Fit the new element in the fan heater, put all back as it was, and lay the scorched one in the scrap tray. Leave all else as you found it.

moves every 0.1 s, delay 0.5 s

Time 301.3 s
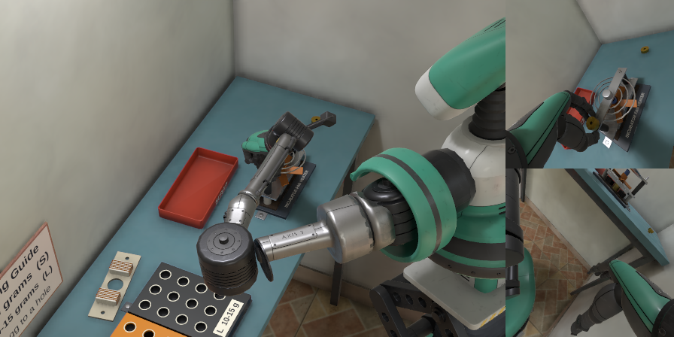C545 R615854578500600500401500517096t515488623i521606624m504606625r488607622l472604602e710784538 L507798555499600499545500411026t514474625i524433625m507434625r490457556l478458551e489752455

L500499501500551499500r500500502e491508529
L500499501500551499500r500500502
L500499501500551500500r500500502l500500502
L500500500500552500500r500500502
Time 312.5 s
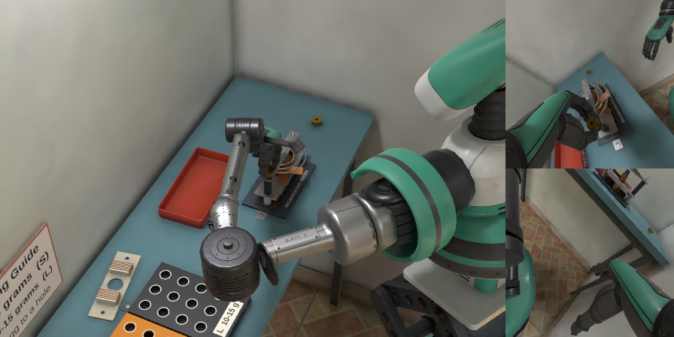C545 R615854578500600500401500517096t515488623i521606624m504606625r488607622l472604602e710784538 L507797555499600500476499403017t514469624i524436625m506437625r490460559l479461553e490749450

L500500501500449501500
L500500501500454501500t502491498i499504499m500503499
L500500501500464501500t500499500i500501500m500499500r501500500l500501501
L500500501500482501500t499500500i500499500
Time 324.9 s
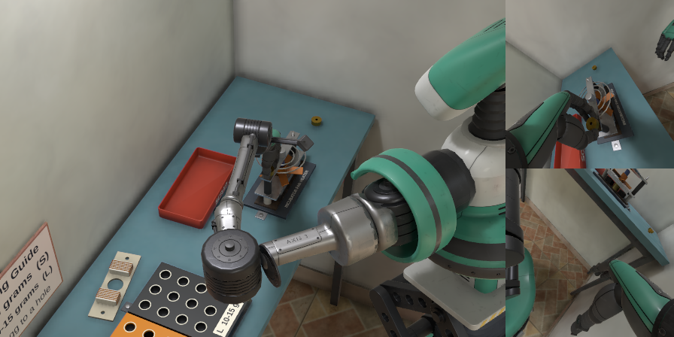C545 R615854578500600500401500517096t515488623i521606624m504606625r488607622l472604602e710784538 L507797555499600500488500401018t514470624i524438625m506436625r490459557l478459551e490748448

L499500500500452500500t501492498i499504499m500504499
L499500500499463500500t499500500i500500499m500499500
L499500500499484500500t499501500i500499500e499502520
L499500499499509500500t500501500i500498500m500498500
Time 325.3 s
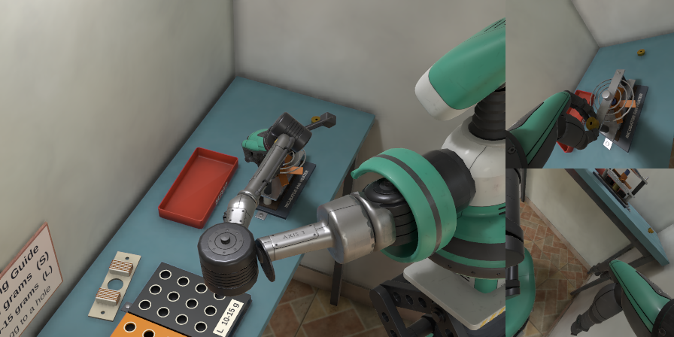C545 R615854578500600500401500517096t515488623i521606624m504606625r488607622l472604602e710784538 L507797555499600501558501419018t515470624i524437626m506436625r490457556l478459551e489750453

L500500499499530500500t500501499i500497500m500497500
L500501499500545500500t500501499i500497500
L500500499500554500500m500499500
L500499499500556500500
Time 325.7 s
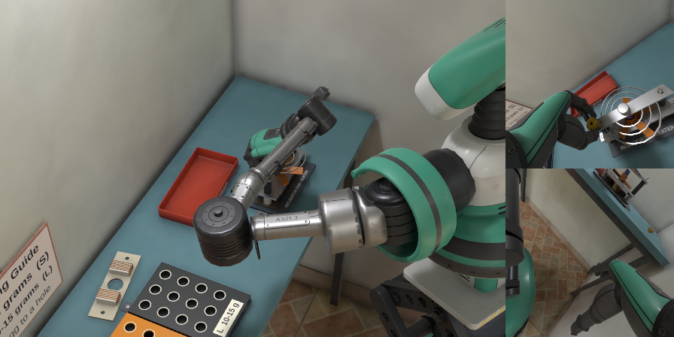C545 R615855578500600500401500517096t515488623i521606624m504606625r488607622l472604602e710784538 L507797555500600501595501469020t515471625i524437625m506435625r490457556l478459551e486756473

L500499500501554500500
L500499501502550499500
L499498501502547499500i500499500r500501501l500500501
L499498501501546499500r500501502
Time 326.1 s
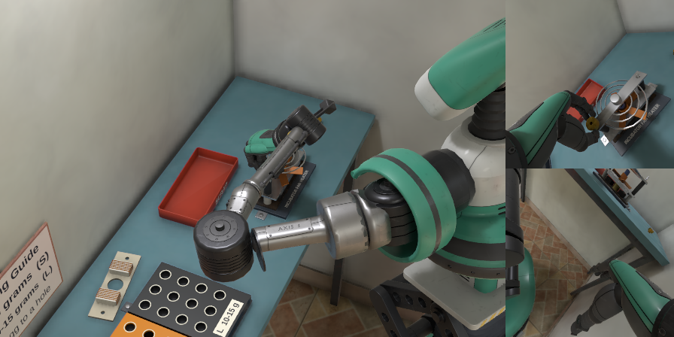C545 R615854578500600500401500517096t515488623i521606624m504606625r488607622l472604602e710784538 L507797555500600499569500428025t515473624i524434625m506432625r490457556l478459551e487753463

L499499501501546499500e495502514
L500499501501549500500r500501502l500500501
L500499501501552500500l500501501
L500500500500555500500r500501506l501502505
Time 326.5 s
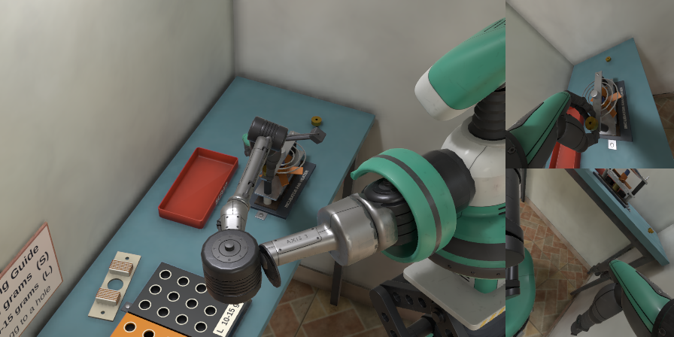C545 R615854578500600500401500517096t515488623i521606624m504606625r488607622l472604602e710784538 L507797555499600499499499400025t515474624i524433625m506433625r490457556l478459551e490749448

L500500501500555500500l501502505e493509548
L500500501500555500500l501501503
L500499500500554500500i499502500m500501500r500500504l500500504
L500499500500546500500t500501501i499505500m500505500
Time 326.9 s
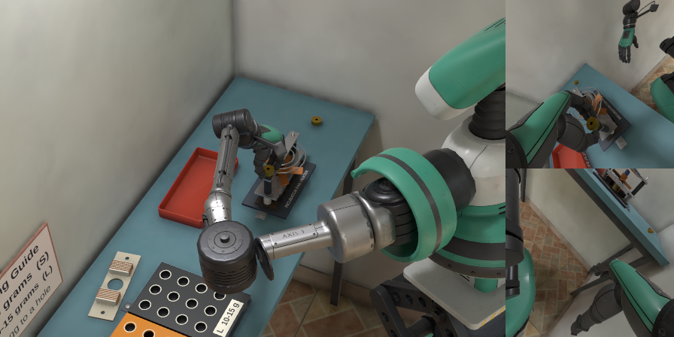C545 R615854578500600500401500517096t515488623i521606624m504606625r488607622l472604602e710784538 L507797555499600500433499426026t515474624i524432625m506433625r490459558l478459552e489750454

L500500500499534501500i500505500e503499530
L500500499499511501500i500505500m500505500
L500498500500488501500t500499500m500501500
L499499499500468501500t501492498i499503499m500502499r500500499l501500499
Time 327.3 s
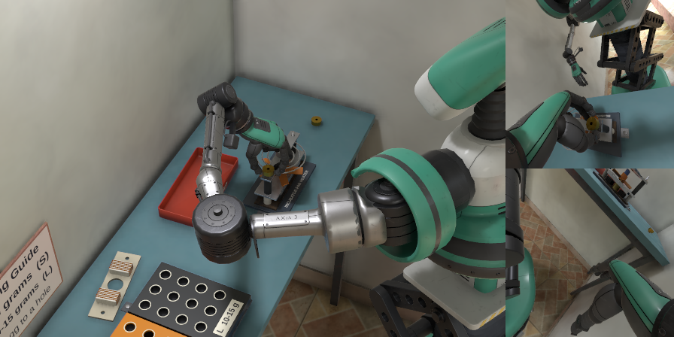C545 R615855578500600500401500517096t515488623i521606624m504606625r488607622l472604602e710784538 L507797555500600501400500498026t515474624i524432625m506433625r490459564l479461557e486754473

L499499499500456500500t501486497i499506498m499505498r500500497l501500497
L499498500500450500500t502482495i499508497m499508496
L500498500500449500500t502485496m499509496r500500497e502489454
L500498500501449500500t502484496i498510497m500511496r500500497l501500498
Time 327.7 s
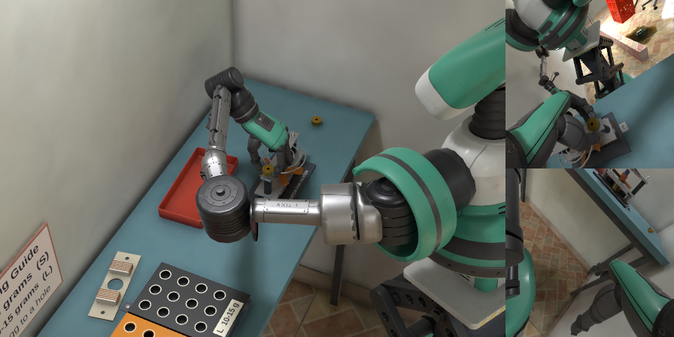C545 R615855578500600500401500517096t515488623i521606624m504606625r488607622l472604602e710784538 L507797555500600501405500532023t515475625i524437626m507437626r490459566l478461560e487755485

L500498500501449500500l501500498
L500498500501449500500m500509497r500500497l500500498
L500498500501450500500t502484495r500500497l500500498
L500499500501452500500
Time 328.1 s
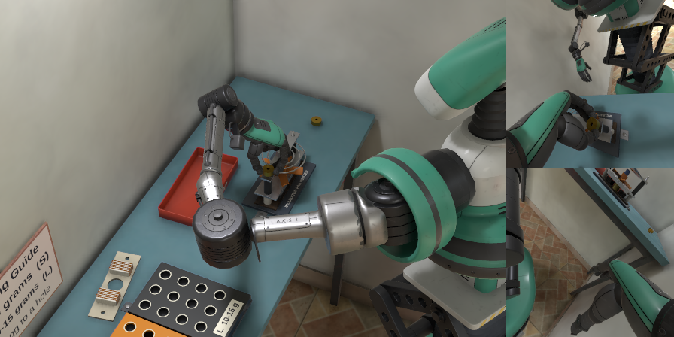C545 R615855578500600500401500517096t515488623i521606624m504606625r488607622l472604602e710784538 L507797555499600500405499468018t515470624i524438625m506436625r490459564l479461557e486754471

L500499500501453500500t501484495r500499497l500499498
L500499500501453500500
L500499500500453500500
L500499500500452500500r499499498l500499499
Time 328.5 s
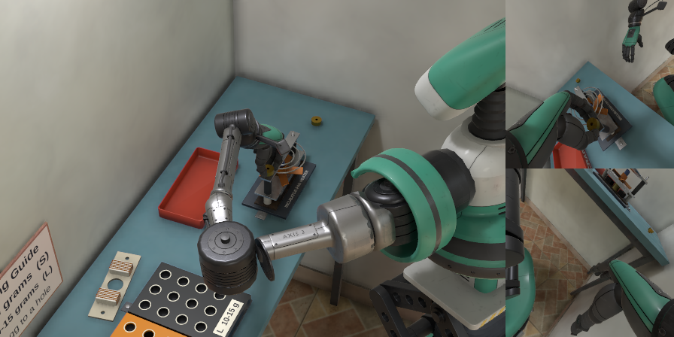C545 R615854578500600500401500517096t515488623i521606624m504606625r488607622l472604602e710784538 L507797555499600500453499412018t515471624i524438625m506437625r490460561l479461555e489749453

L500499500500450500500e490508537
L500499500500454501500
L500499500500464501500r500499499l500499499
L500500500500476500500
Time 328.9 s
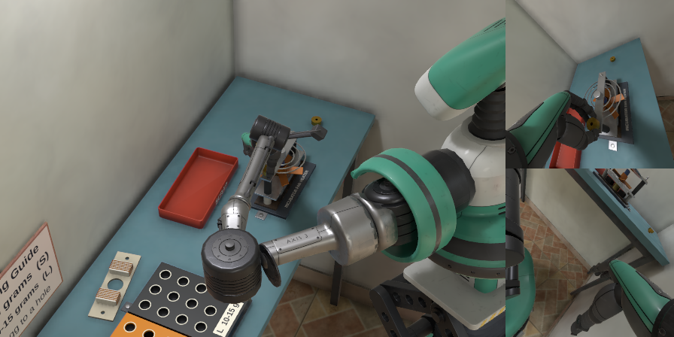C545 R615855578500600500401500517096t515488623i521606624m504606625r488607622l472604602e710784538 L507796555499600500521500402017t515470624i524438626m506437625r491459558l479460553e491748448

L500500500500489500500
Lt500490497i499507498m500506498
L501500499499500500500
hold
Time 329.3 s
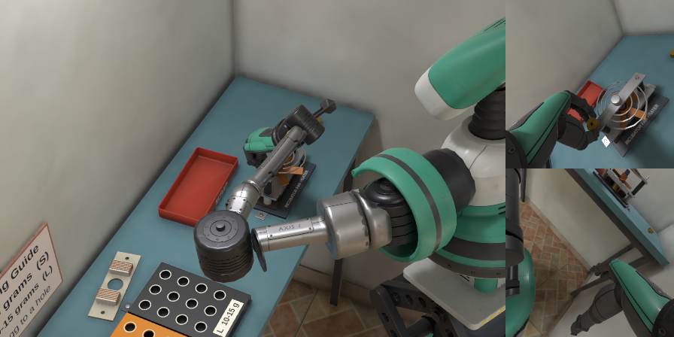C545 R615855578500600500401500517096t515488623i521606624m504606625r488607622l472604602e710784538 L507796555499600501579501438017t515470624i524438626m506437625r490458556l478459552e487751461

Lt500489497
L500497500
L500491500
L498487497500503500500
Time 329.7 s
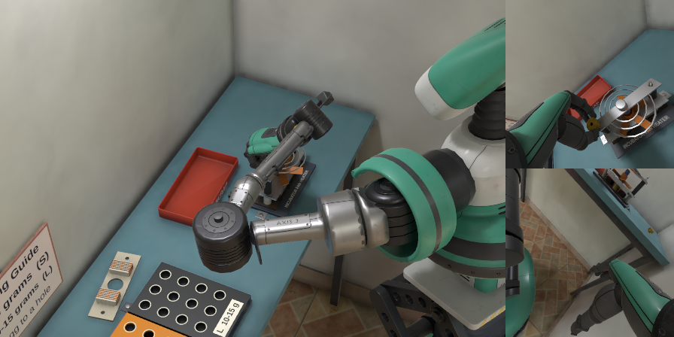C545 R615854578500600500401500517096t515488623i521606624m504606625r488607622l472604602e710784538 L507796555499600501587501451018t515471624i524438626m506437625r490457556l478458551e486753468

L495486493500508500500
L490492489500512500500
L485501484500515500500t501487497i498507498m500507497
L483510482500517500500t501485496i498508497m500508497
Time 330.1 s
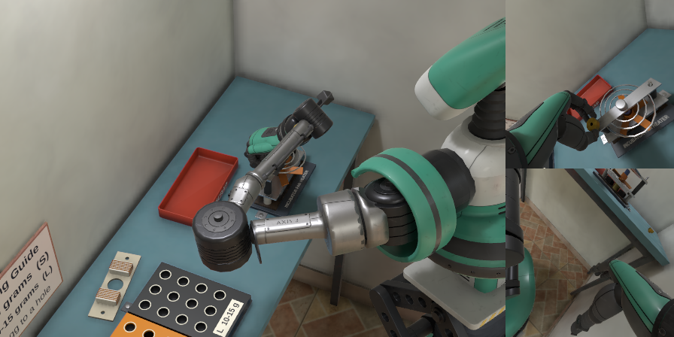C545 R615855578500600500401500517096t515488623i521606624m504606625r488607622l472604602e710784538 L507795555499600500587501451018t514471624i524438625m506437626r490457556l478458551e486753468

L483515482500517500500t502484495i498509497m500509496
L485517482500517500500
L488518481500517500500
L492520479501517500500
